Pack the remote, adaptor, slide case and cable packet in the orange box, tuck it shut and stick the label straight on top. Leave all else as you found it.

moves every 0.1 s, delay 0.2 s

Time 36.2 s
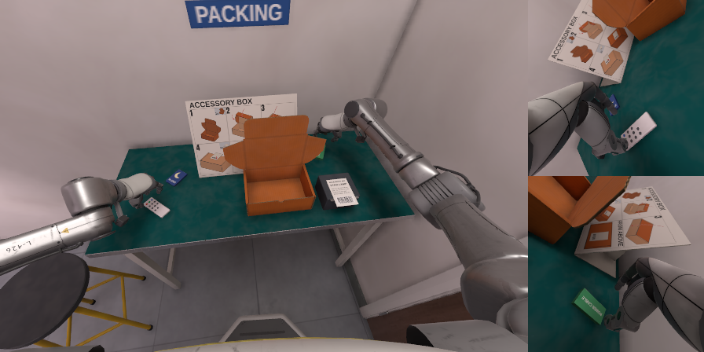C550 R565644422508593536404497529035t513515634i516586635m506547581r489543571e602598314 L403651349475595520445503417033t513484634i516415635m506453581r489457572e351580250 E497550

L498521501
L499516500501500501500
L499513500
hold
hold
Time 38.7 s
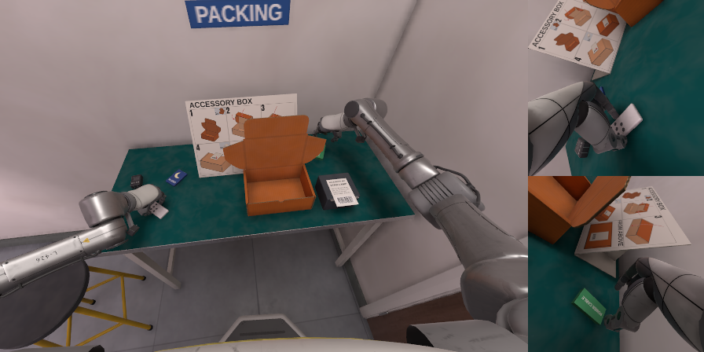C550 R565644422508593536404497529035t513515634i516586635m506547581r489543571e602598314 L402665350474595520446503416023t514478634i516427636m507452573r489455565e355591249 E497550

L501485500t500494499
L501482500t500494499
L501480499
L500482499
L501489499
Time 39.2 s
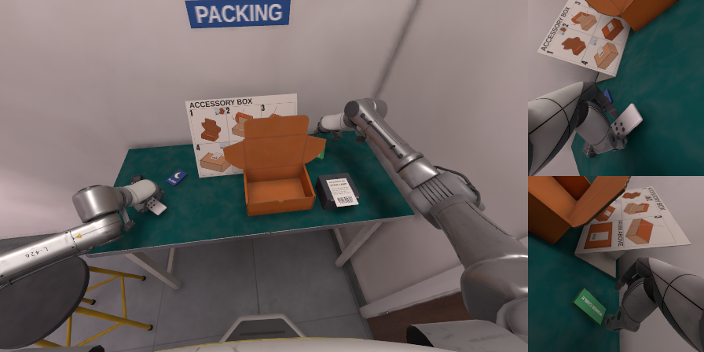C550 R565644422508593536404497529035t513515634i516586635m506547581r489543571e602598314 L401657350474594520446503416022t514478634i516426636m507452573r489455565e353586249 E497550

L500495499
hold
hold
R501511501 L514496501500503500500
R501524503 L529493503500506500500e505503518
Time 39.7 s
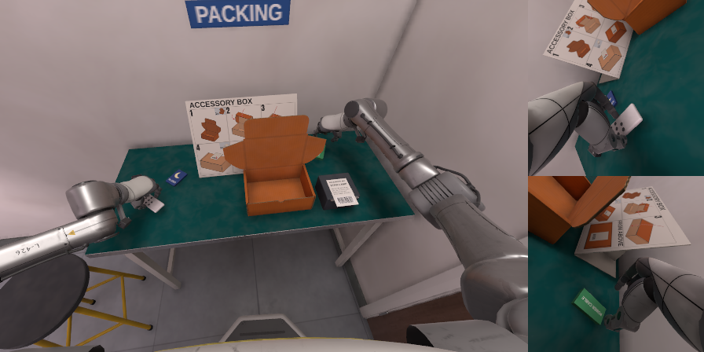C550 R565644422508593536404497529035t513515634i516586635m506547581r489543571e602598314 L401654350474595520446503416022t514478634i516426636m507452573r489455565e352584249 E497550

R501534505 L544490505500509500500
R501534505 L551489505500511500500
R502528504 L555488505500512500500
R501521502 L556487506500512500500
R501516501 L555487506500512499500
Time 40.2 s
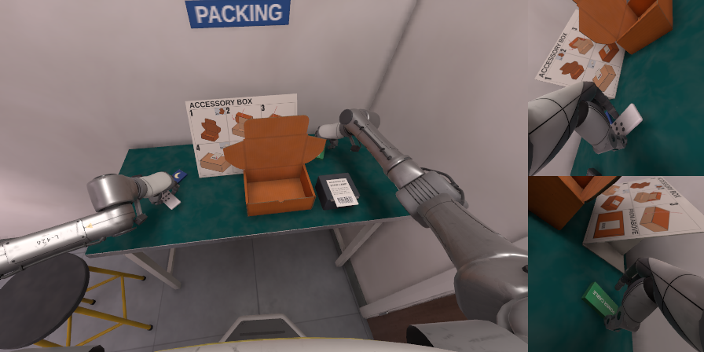C550 R565659425508593536404497529035t513515634i516586635m506547581r489543571e594600316 L423650353477594524433503426022t514478634i516426636m507452573r489455565e356588260 E497550

R501514500i500498500 L556488505500512499500
R501507500t501503500i500495500 L555488506500512500500
R500502499t501507500i500491500 L555488506500513500500
Rt502510500i500490500 L554490506500513500500
Rt502510500i500495500 L553491506499512499500e527501539
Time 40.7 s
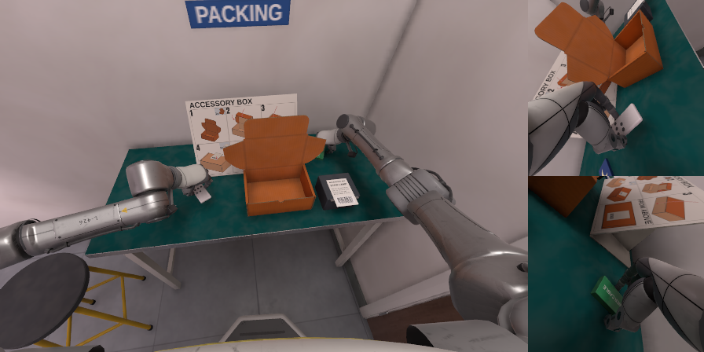C550 R566665426508593536404497529032t513516634i516581636m506547581r489543571e591600318 L451644357483594528419503442022t514478634i516426636m507452573r489455565e367593279 E497550

Rt502510500i500495500 L552492506499512499500
Rt500501499i500496499m500500499 L551492506500512499500
R498501499500499501500t500503499i500494499m500500497r500501497 L550493506500512500500t500494499i500506499
Rt500503499m500500496r500500497 L550494506500512500500t500493499
R499496498t500507499i500494499r500500497 L548500507500513499500t500493499
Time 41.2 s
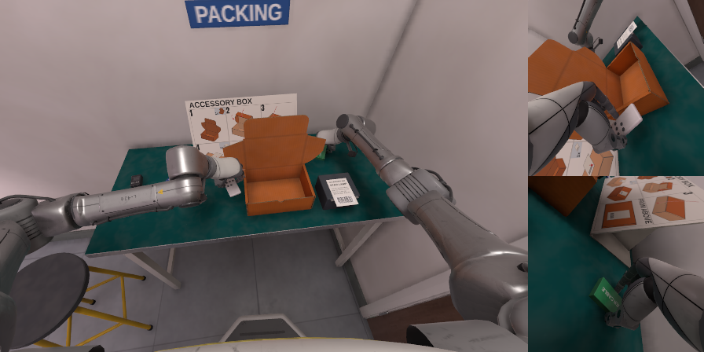C550 R565665426509593536404497529025t513519634i516575635m506547580r489543571e590600318 L475641360489595530409503458022t514478634i516426636m507452573r489455565e378593294 E497550

R500492498m500500497r500500497 L545508507500513499500t500494499i501507498
R500486498i500496500m500500497 L536520507500512499500
R499481498t500505500r500501498 L527530506500510499500
R499477497t500506500i501496499m500501499 L519535506501508499500
R499476498t500505500i501495499 L514535505501507499500
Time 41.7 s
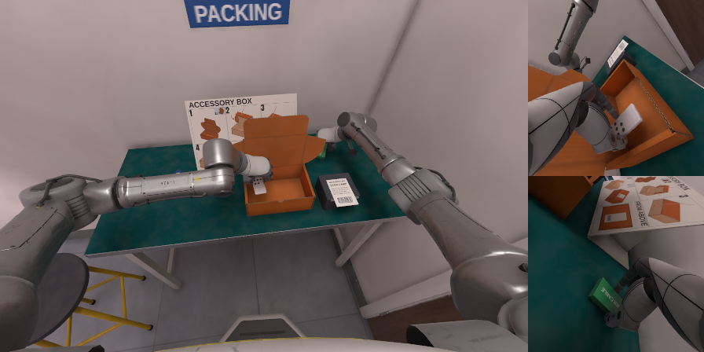C550 R565662426508593536404497529025t514520634i516574636m507547574r489544566e591600317 L497646364495595531402502479023t514479634i516427635m507452573r489455565e394594307 E497550

R500484498 L508531503501505500500
R500492499 L503525501t500493499i501505499
L500518500t500493499
L499513499500500499500t500494499
L499507498
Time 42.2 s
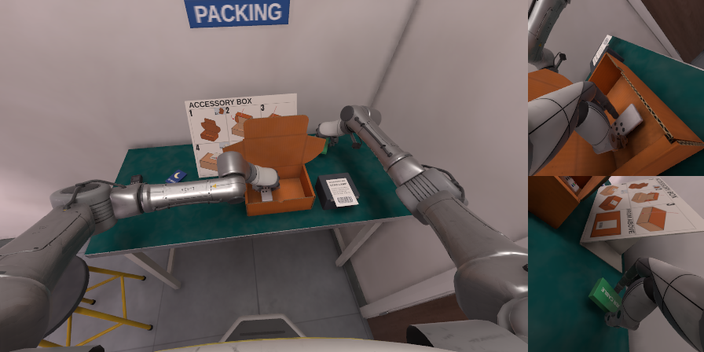C550 R565654426508593536404497529025t514520634i516574636m507548574r489544566e595599316 L503662367498595532401502488023t514479634i517427635m507452573r489455565e403600308 E497550

hold
R499499498
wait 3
R499498498 L498499499
R498497498
L498499499
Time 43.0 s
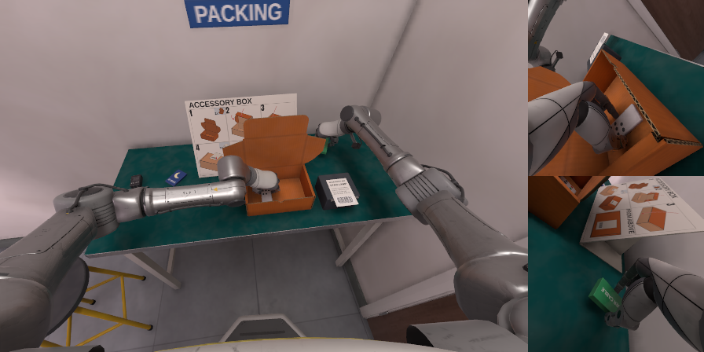C550 R565655426508593536404497529025t514520634i516574636m507548574r489544566e595599316 L503664367499595532401503488023t514479634i517427635m507452573r489455565e403602307 E497550

hold
hold
hold
R497486493 Lt500497500i500502500
R494473487 L500498499t500499500i500501500
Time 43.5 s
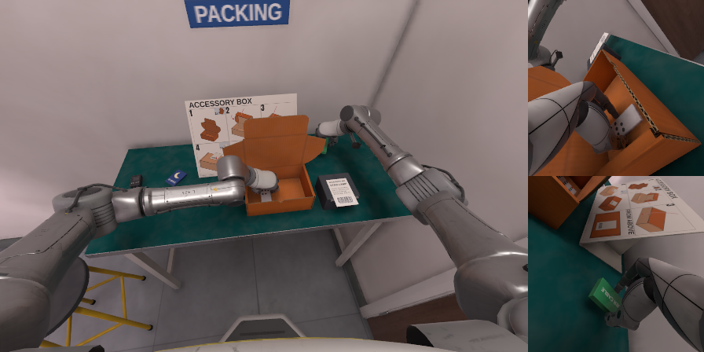C550 R565654426508593536404497529025t514520634i516574636m507548574r489544566e595599316 L503664367499595532401503488023t514479634i517427635m507452573r489455565e403601307 E497550

R492459481 Lt500501500i500499500
R491452479 L499496498
R490448478 L499487498t500501500i500499500
R489448477 L498476499t500502500i500498500
R490448477 L495466501500503500500t499504500i500492500m500500502r500501503
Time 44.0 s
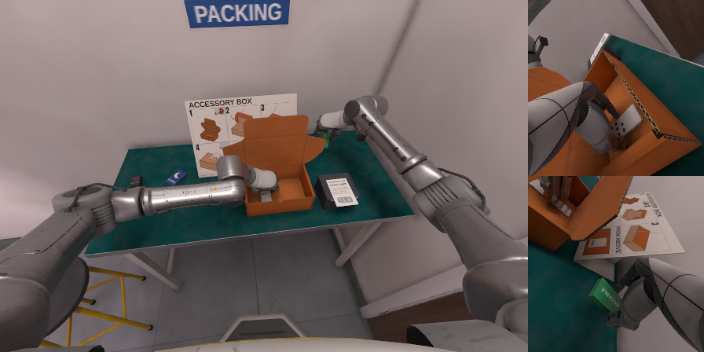C550 R561635417508593537404497529025t514520634i516574636m507548574r489544566e605598311 L503662367499595532401503488024t514480634i517425636m507452573r489455565e402601307 E497550

R490448477t500505499 L489460502500506500500t500499500i500497500r500501505
R489448477t500506499i501494498m500500499r500500499 L480457503500508500500t500502500i500495500m500500506r500501505
R488448477t500506499 L471461503500509500500t499504500i499494500r500500503
R486449475t500505500 L459473502500510500500t499508500i500491500m500500504r500500502
R482451473 L450486501500510500500t499507500i500492500e466457493
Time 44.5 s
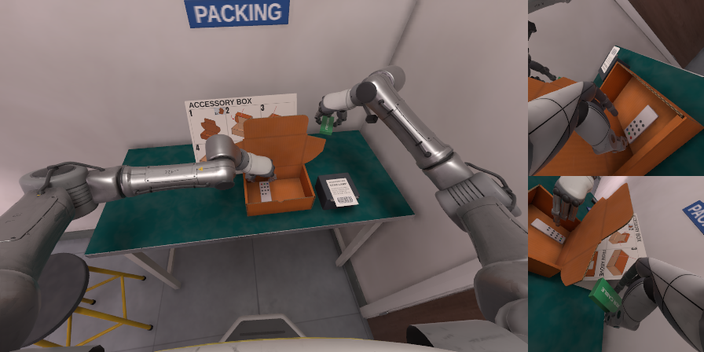C550 R556609406508593537404497529025t514520634i517574635m507548573r489544565e613592309 L496643368502594533400503498031t513483634i516418636m507453578r489457570e393584311 E497550

R478454471 L443495500500510500500t499503500
R475457469 L440499501500510500500
R472462467e493491510 L439502503499510500500
R469466466 L440502506499510500500
R466470465 L441502509499511500500
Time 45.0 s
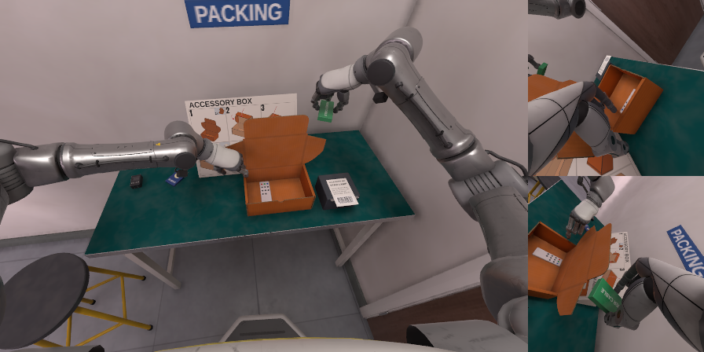C550 R546587391508593537404497529025t513519635i517574635m507548573r489544565e615586312 L468640369508594533401503516041t512489634i516410636m507453580r489457571e376566305 E497550

R464473465 L442502510500511500500
R464482465499498500500 L442502512500511500500
R467494467499495500500 L442503513500511500500
R473512473500491500500 L443504514499510501500e503505502
R479528478500487500500 L444504515499510501500
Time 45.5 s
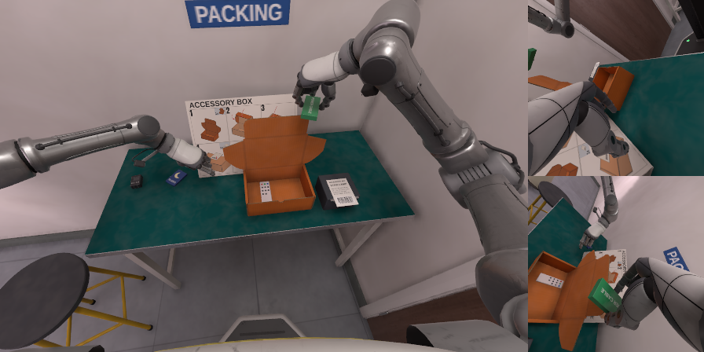C550 R529577374507593537404497526025t513519635i517574635m507548573r489544565e610583317 L439642375515594532406503535041t512489634i516410636m507453580r489457571e370567298 E497550

R486540484499486500500 L445503516500510501500
R491546488499486501500i500496500 L446503515500509501500
R494547492499488501500 L454503512500508501500
R497546494500491501500e499528482 L466502509500506501500
R499544497500494500500e498526482 L481501504500503501500
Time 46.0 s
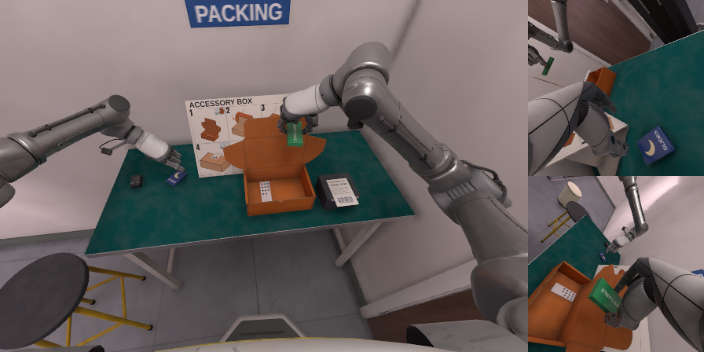C550 R521594367499593537400497506025t513520635i517574635m507548573r489544565e609592313 L414643382520594529413503548041t512489634i516410636m507453580r489457571e373569300 E497550

R502544499500495500500
R502543500500496500500
R503544501500497500500
R503543501501497500500
R503543502501497500500
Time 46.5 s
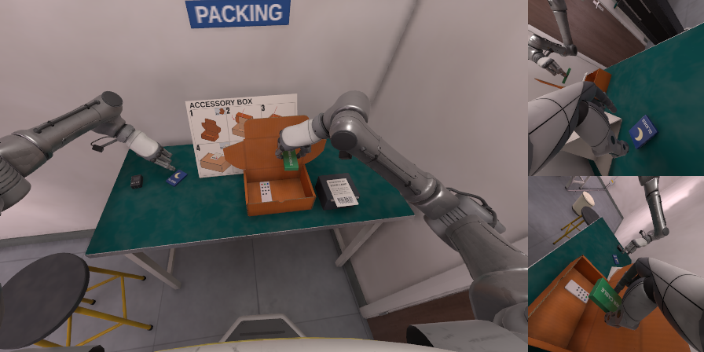C550 R520618367496593537400497496025t514520635i516574636m507547573r489544565e610605303 L407644384521594528415503552041t512489634i516410636m507453580r489457571e377570303 E497550

R503543501500497500500
R503543501500497501500e495517487
R503543500500497501500
R503542501501497500500t500506499i500494499
R503540501501497500500
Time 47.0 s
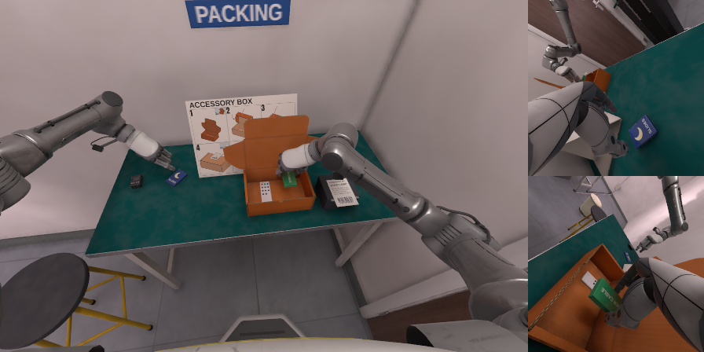C550 R521643368493593536401496490025t514520635i516574636m507547573r489544565e609614294 L407644384520594528415503552041t512489634i516410636m507453580r489457571e377570303 E497550

R502538501
R501532500500499500500
R501525499
R501517498
R501511499t500504499i501495499
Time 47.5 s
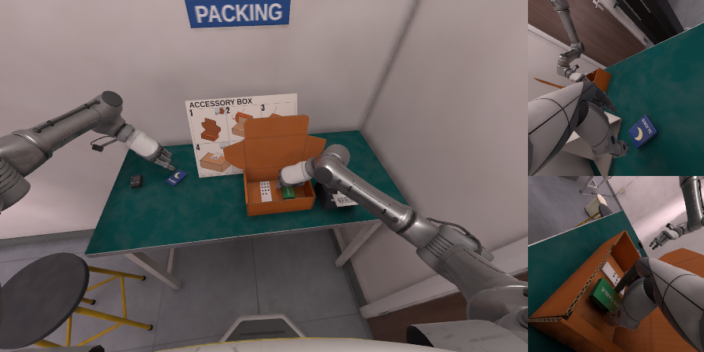C550 R522661369492593536401497486025t514520634i516575636m507547573r489544565e607619290 L407644384520594528415503552041t512489634i516410636m507453580r489457571e377570303 E497550

R500505499
hold
R501500499
hold
hold
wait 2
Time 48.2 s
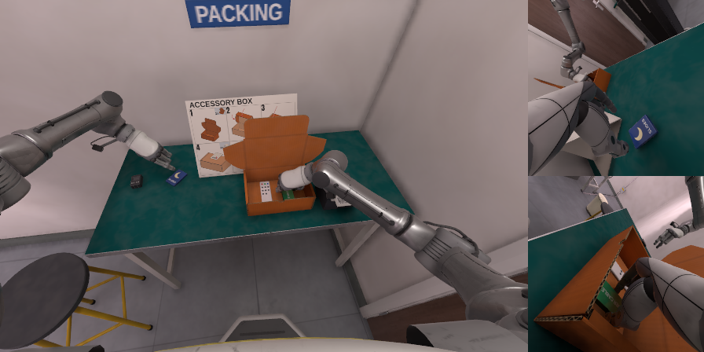C550 R522664369492593536401497486025t514520634i516574636m507547573r489544565e606620290 L407644384520594528415503552041t512489634i516410636m507453580r489457571e377570303 E497550

L502498499
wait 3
Rt500503500i500497500 L503511500
R501499499t500499500i500499500 L505524501e516513511
Ri500501500 L506534502e522518513
R500497500t500499500 L505535502e524519513
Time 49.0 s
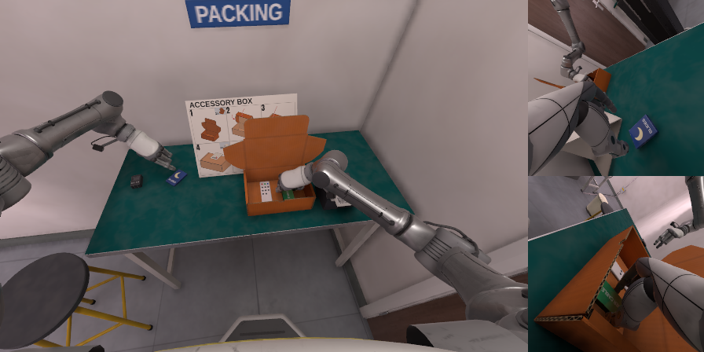C550 R522664369492593536401497486025t514520634i516574636m507547573r489544565e606620290 L408645384520594528415503552041t512489634i516410636m507453580r489457571e378571304 E497550

R500488499t500499500i500501500 L504530501
R501478499500501501500t500499500i500501500 L503522500
R503473499499504503500t499495500i500505500 L503516500
R505473499498509504500t500497500i500508500m500500502r500499503e503501497 L503514500i500501500
R507472499497513506500t500499500m500500505r500499505e502505492 L502508500t501496500i500504500
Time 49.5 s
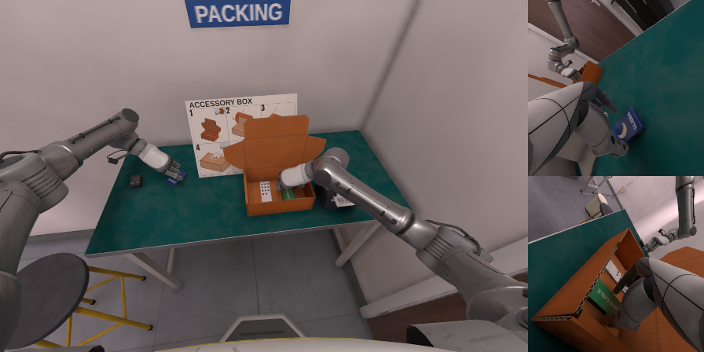C550 R522659369492593536401496487028t513518634i516576636m507547573r489544565e608618290 L410662385521594528415503552041t512489634i516410636m507453580r489457571e388581309 E497550

R509471499497516508500t500502500m500500506r500499505 Lt501493500i500508500
R511472500497517509500r500500503 L501500498t502491500i500510500
R513474500496517508500t500502500m500500503r500500502 Li500505500
R517476500496518508500 Lt502492500i500505500
R519478501497518508500 Lt502492500i500505500
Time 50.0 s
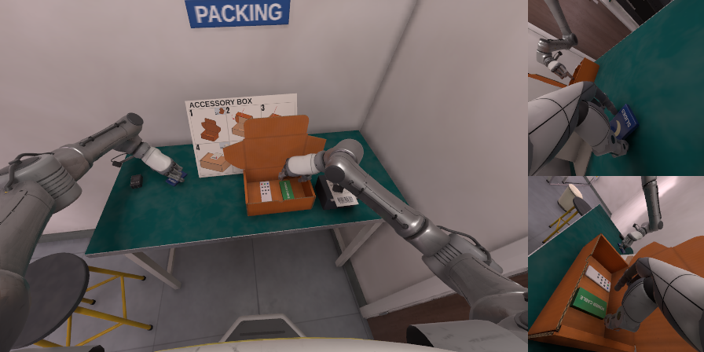C550 R526646369489593534402485510033t513517634i516584636m507547579r489543570e609620285 L410665386520594529415502552035t513486634i516417636m507453580r489457571e390582310 E497550

R521479501497517509500 Lt501495500i500502500
R522479501497517509500 Lt500498499i501505499m500500499r500500499
R523480501496518508500 L502497498t500497499i501506499m500500497r500500497
R523480501496518508500 L502493498t500494499i500508499
R524479501497517508500e496507489 L501490498m500500497r500500497
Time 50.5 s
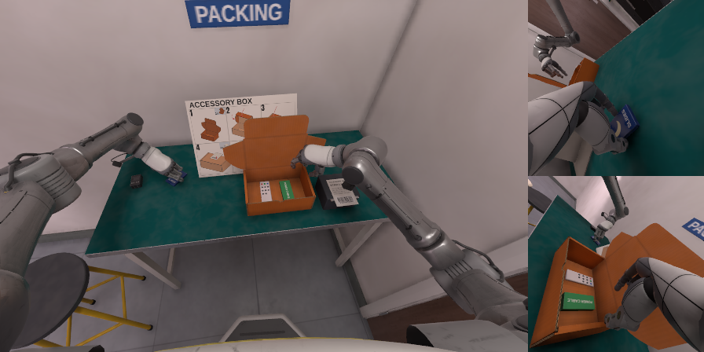C550 R535634370485594531413472541032t513518634i516584636m507547580r489543571e612623278 L410665387520594529415502552031t513484635i516420636m507453579r489457571e390582310 E497550

R525479501497517508500 L500488498m500500497r500500497
R525479501496517508500 L500485498
R526480501496518508500 L500482498m500500497r500499498
R527479501497518508500 L501480499
R527479501497517508500 L501480499
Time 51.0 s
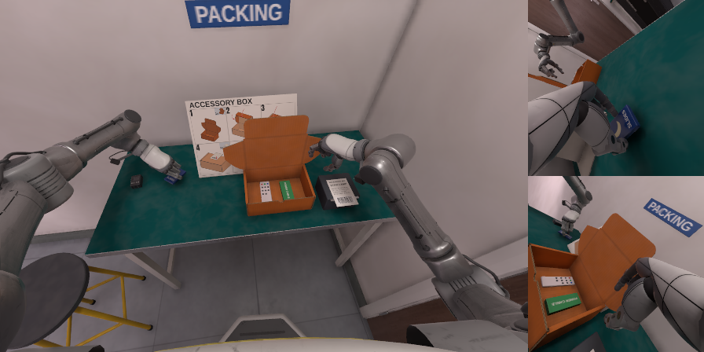C550 R549623371480593530437464569032t513518634i516584636m507547580r489543571e611627271 L410660386520594528415503552031t513484634i516422636m507453574r489457566e386579308 E497550

R528478501496517508500 L501486498
R529477500496517507500
R525480500497514506500
R518485500498510504500
R510492500499506502500e496501505
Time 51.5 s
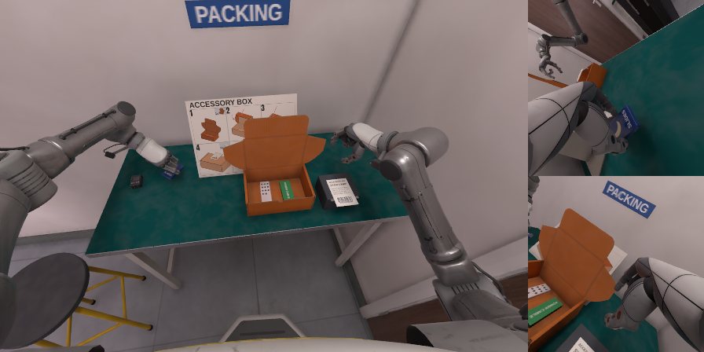C550 R563612372476592531467462587032t513518634i516584636m507547580r489543571e611628269 L410654386520594528415503552031t513484634i516422636m507453573r489456565e383576307 E497550

hold
hold
hold
hold
hold
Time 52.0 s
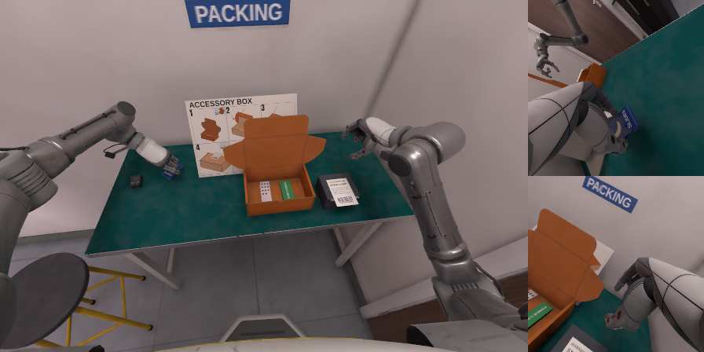C550 R567609372475592531474463589032t513518634i516584636m507547580r489543571e610628270 L410654386520594528415503552031t513484634i516422636m507453573r489456565e383576307 E497550

R501500499 Lt500494499i501506499
Lt500494499
Lt500494499
Lt500494500
Lt500494500
L502498498t500494500
L511495493500497500500t500494499e492495495
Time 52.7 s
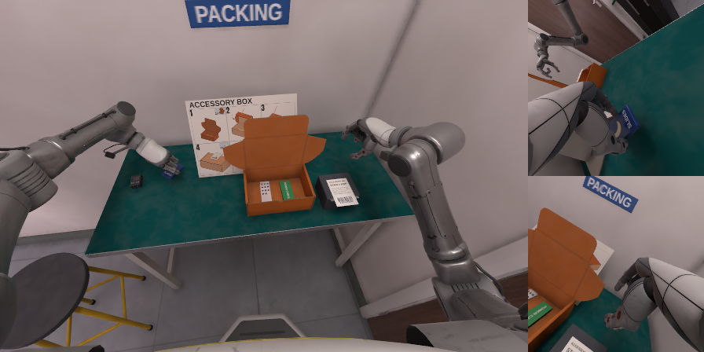C550 R567609372475592531474463589032t513518634i516584636m507547580r489543571e610628270 L410654386520594528415503552031t513484634i516422636m507453573r489456565e383576307 E497550

L523492487500495500500t500494499e482491486
L534488480500493500500t500494499
L543485476500491500500t500494500
L548484474500490499500t500494500
L549485474500491499500t500494500e486488488
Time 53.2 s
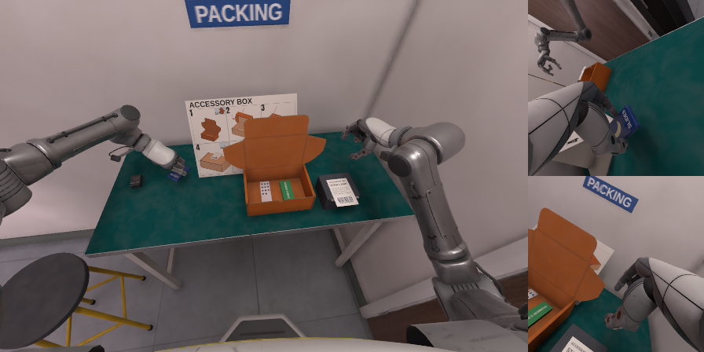C550 R567609372475592531474463589032t513518634i516584636m507547580r489543571e610628270 L423650380516594530410502543031t513484634i516422636m507453573r489456565e374572300 E497550

L549486476501491499500t500494499e492488495
L550486478501491499500t500494499e496488499
L551487479500490499500t500494499e501490504
L552488481500490499500t500494500e506492509
L552489485500491499500t500494500e510494513
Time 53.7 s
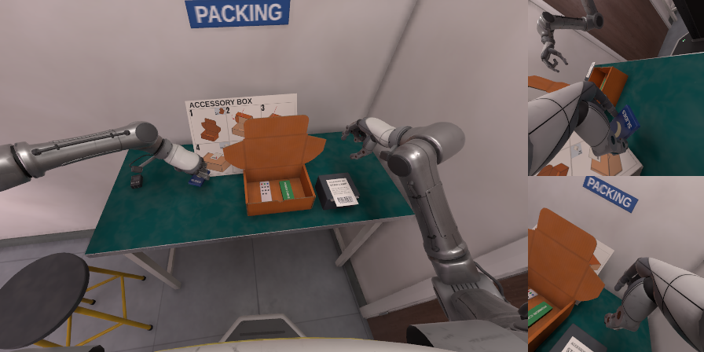C550 R567609372475592531474463589032t513518634i516584636m507547580r489543571e610628270 L447644369511594532404502527031t513484634i516422636m507453573r489456565e369565297 E497550

L552491488501491499500t500494500
L552493492501491499500t500494499
L552494495501491499500t500494499
L551496498501491499500t500494499
L551498501501491499500t500494500
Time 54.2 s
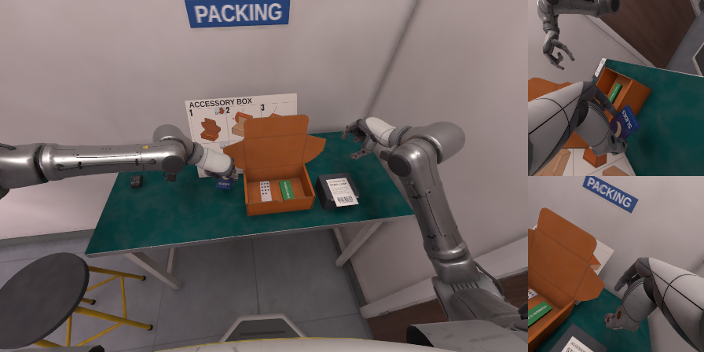C550 R567609372475592531474463589032t513518634i516584636m507547580r489543571e610628270 L471640364506594534401502513031t513484634i516422636m507453573r489456565e374565303 E497550

L550502502501490499500t500494500
L547508503501490499500t500494500
L539517503501491499500t500494499
L531526503501493500500t500494499
L522531503501494500500t500494499
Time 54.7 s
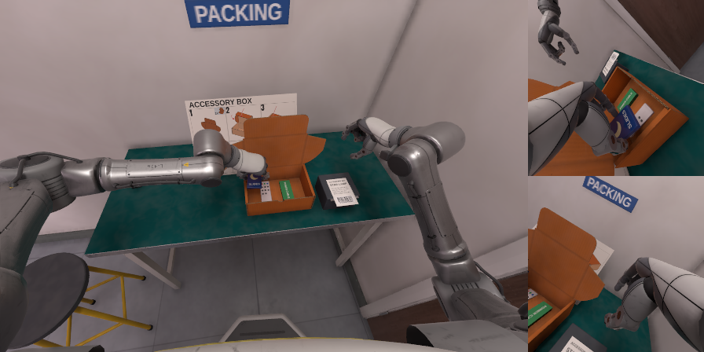C550 R567609372475592531474463589032t513518634i516584636m507547580r489543571e610628270 L495642365501594534400503497031t513484634i516422636m507453573r489456565e389580311 E497550

L516532502501495500500t500494500
L509529501t500494500
L503524500501498500500t500494500
L500517500t500494499
L499512499t500494499
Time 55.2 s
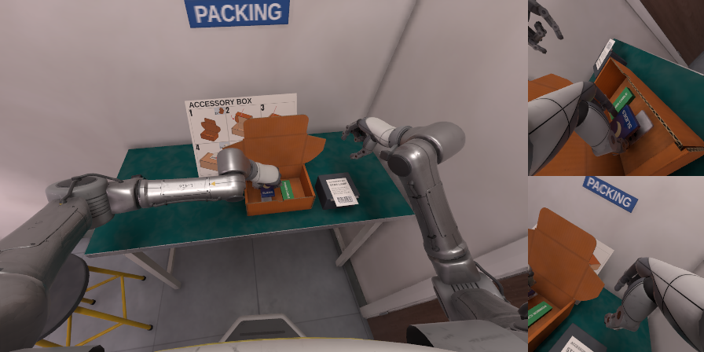C550 R567609372475592531474463589032t513518634i516584636m507547580r489543571e610628270 L504657367498594534401502489031t513484634i516422636m507453573r489456565e402596310 E497550

L499505499t500494499
L499502499t500494500
Lt499494500
Lt500494500
Lt500494499
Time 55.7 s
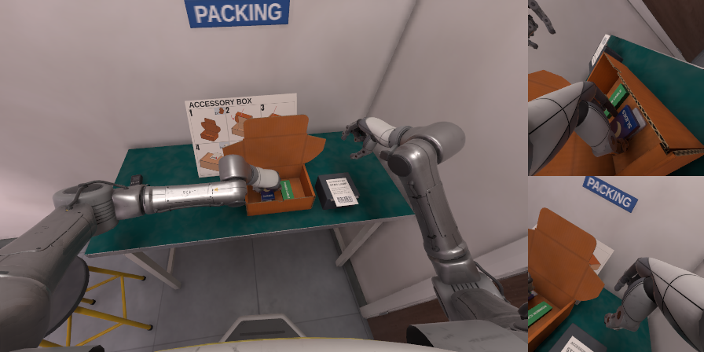C550 R567609372475592531474463589032t513518634i516584636m507547580r489543571e610628270 L504662367498594534401502488031t513484634i516422636m507453573r489456565e404600309 E497550

Lt500494499
L498499499t500494499
Lt499494500
L498499499t499494500
Lt499494500
Lt500493499
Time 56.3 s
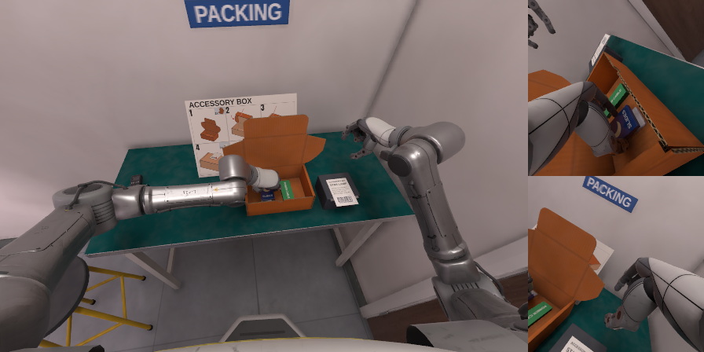C550 R567609372475592531474463589032t513518634i516584636m507547580r489543571e610628270 L504662367498594535401502488031t513484634i516422636m507453573r489456565e403600308 E497550

Lt500494499
Lt499497500i500503500
Lt500500501i500501500
Lt500501500i500499500
hold
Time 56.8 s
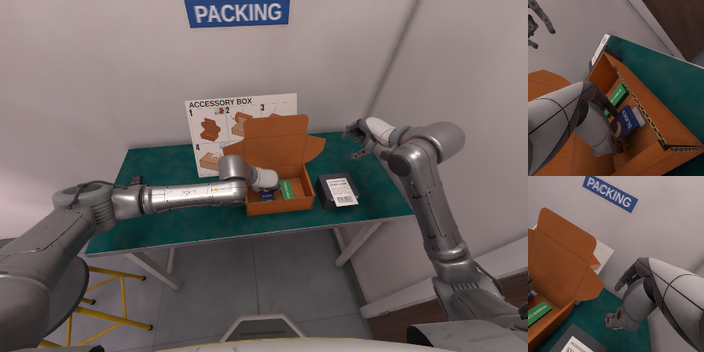C550 R567609372475592531474463589032t513518634i516584636m507547580r489543571e610628270 L504662367498594535401502488031t513485634i516422636m507453573r489456565e403600308 E497550

Lt500501500i500499500
Li500499500
Lt499505500i500495500
Lt499503500i500492500m500500504r500501503
Lt500501500m500500506r500501504
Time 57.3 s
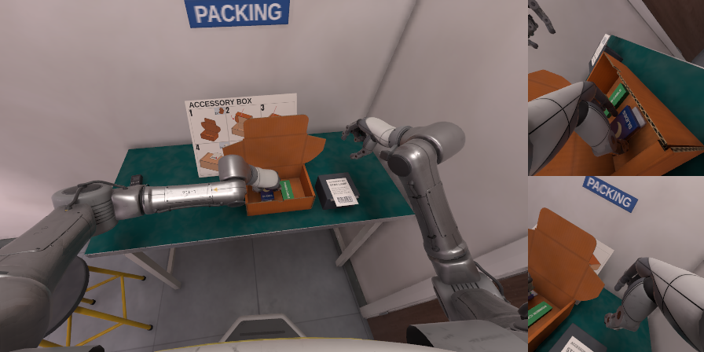C550 R567609372475592531474463589032t513518634i516584636m507547580r489543571e610628270 L504662367498594535401502488034t512487634i516420636m507453573r489456565e403600308 E497550

Lt500498500m500500506r500501505
Lt500497500
L499498499m500500502r500500502
L499492499
L499482499
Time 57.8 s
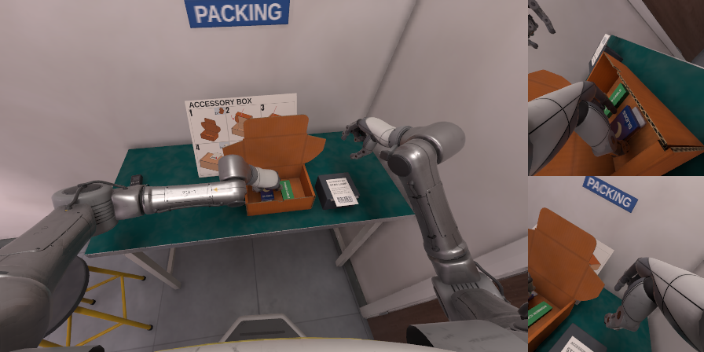C550 R567609372475592531474463589032t513518634i516584636m507547580r489543571e610628270 L504662367498594535401502488038t512487634i516413636m507453579r489457570e403600308 E497550

L496471500
L491463501
L483461501500499500500i500503500
L474463501t500498500
L463473501500499500500
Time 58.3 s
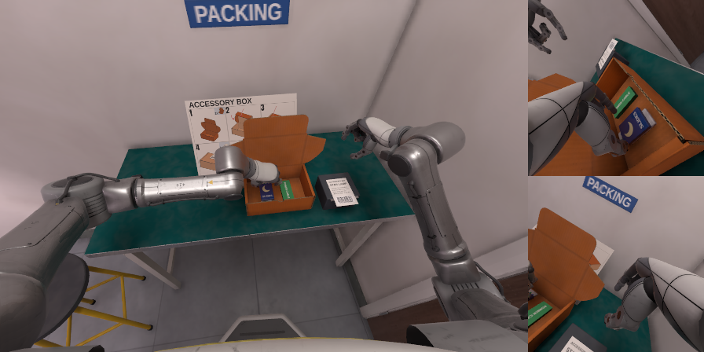C550 R567609372475592531474463589032t513518634i516584636m507547580r489543571e610628270 L502649367498594535401503488038t512487634i516413636m507453580r489457571e398592311 E497550

L453483502500499500500
L445492501500498500500t500498500
L442495501
L442496501500499500500t500502500i500501500
L443496501499499500500t500498499i501505499m500500499r500500499
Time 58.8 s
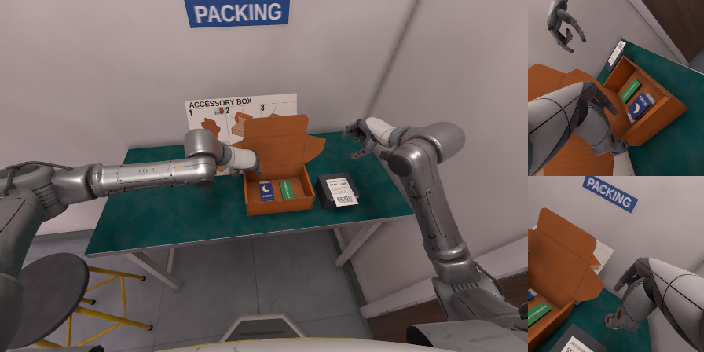C550 R567609372475592531474463589032t513518634i516584636m507547580r489543571e610628270 L480639368497593535401503485034t513484634i516415636m507453580r489457571e379580303 E497550

L443497502499498500500t500500499i500500499m500500501r500500501
L443498502t500498500i500501500m500501500r500500501
L443499502500498500500i499497500m500500501
L443499503e481470482
L443500503500498501500i500499500
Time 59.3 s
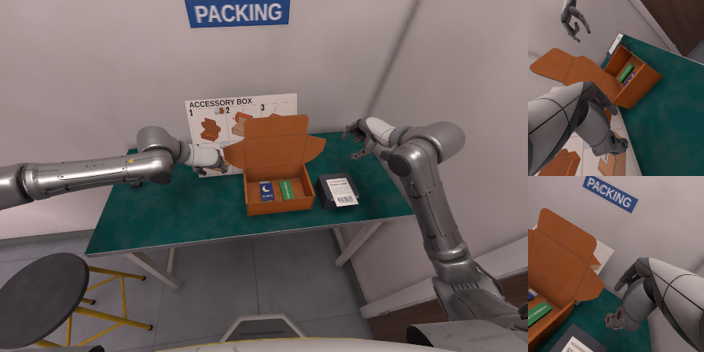C550 R567609372475592531474463589032t513518634i516584636m507547580r489543571e610628270 L454638369497594535401503483032t513484634i516417635m507453580r489457572e367569293 E497550

L444500504
L444502504499498500500
L444502505
L444503504
L444503503500499501500
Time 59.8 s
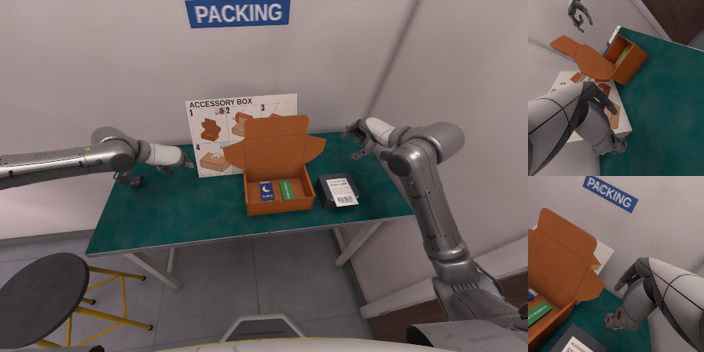C550 R567609372475592531474463589032t513518634i516584636m507547580r489543571e610628270 L424639371496593535402503480032t513483634i516416635m507453581r489457572e358557283 E497550

L444503503500498501500
L444504504
L444505504e499508496
L445505504500499500500e501509500
L450504504500498501500
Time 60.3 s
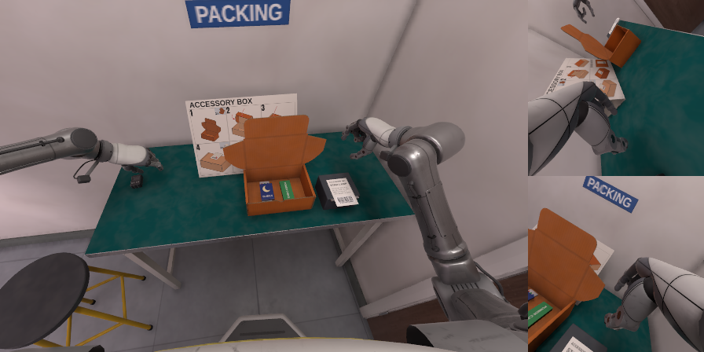C550 R567609372475592531474463589032t513518634i516584636m507547580r489543571e610628270 L392641374495593535403503478032t513483634i516416635m507453581r489457572e354559275 E497550

L460503503
L475502501
L489500500
hold
hold
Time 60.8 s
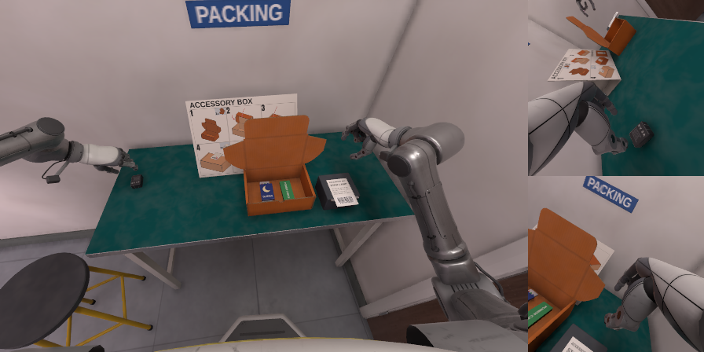C550 R567610372475592531474463589032t513518634i516584636m507547580r489543571e610628270 L373644376495594535403503477032t513483634i516416635m507453581r489457572e355562275 E497550

hold
L501498499
hold
L502498499
hold
L502498499
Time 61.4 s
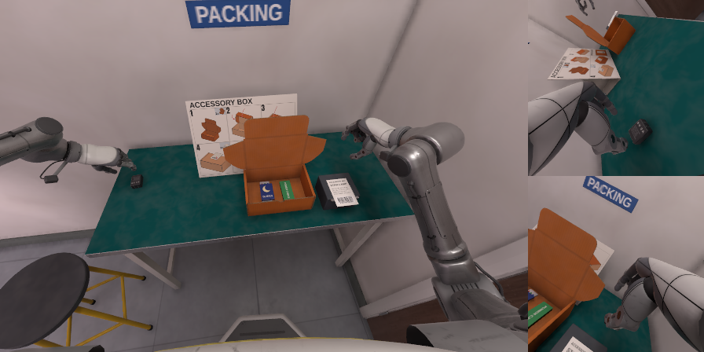C550 R567610372475592531474463589032t513518634i516584636m507547580r489543571e610628270 L372644376494594535403503476032t513483634i516416635m507453581r489457572e355562275 E497550

hold
hold
L500510502500499500500
L500523505
L501533506500498500500
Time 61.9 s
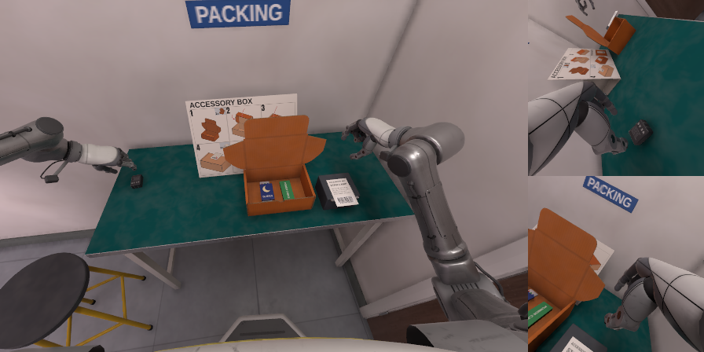C550 R567610372475592531474463589032t513518634i516584636m507547580r489543571e610628270 L372645376494593535403503476032t513483634i516416635m507453581r489457572e355563276 E497550

L501534506500498500500e512522515
L501529504500498500500
L501520503
L501516501
L501513501
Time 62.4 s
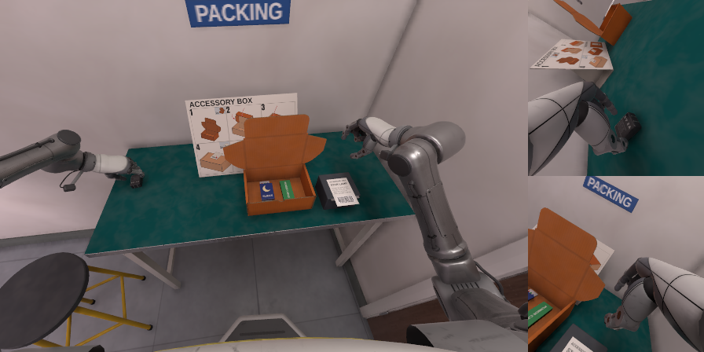C550 R567609372475592531474463589032t513518634i516584636m507547580r489543571e610628270 L372659379494594534404503473032t513483634i516416635m507453581r489457572e360571281 E497550

L500508501
hold
L501499499
Lt500498500i500501500
Lt501495500i500505500
